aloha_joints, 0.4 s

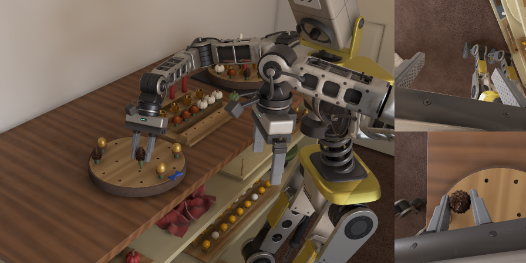R joints 73 38 -80 94 -101 66 -6, 514 -90 118, 21 36 -91, 87 -50 0, 31. L joints 7 115 19 119 125 -99 35, 296 341 356, 0 0 -100, 0 -100 0, 110. Torso joints 423. Base. Camera 608 1184 914, -17 -86 -49, -98 18 3
[0.114, 2.011, 0.338, 2.079, 2.180, -1.720, 0.606, 1.00, 1.280, 0.660, -1.392, 1.635, -1.754, 1.152, -0.102, 0.28, 0.423, 0.000, 0.000, 0.000]

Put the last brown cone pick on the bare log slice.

[0.115, 2.009, 0.337, 2.080, 2.180, -1.720, 0.606, 1.00, 1.277, 0.631, -1.397, 1.617, -1.768, 1.146, -0.089, 0.20, 0.423, 0.000, 0.000, 0.000]
